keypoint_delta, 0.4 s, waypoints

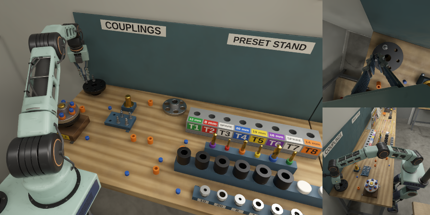R -433 691 1066, -4 99 14, 96 0 26, 10. Base. Camera 797, 0 66 75, 100 1 0

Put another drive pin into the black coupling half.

R500506501510499502490499497 B500500500
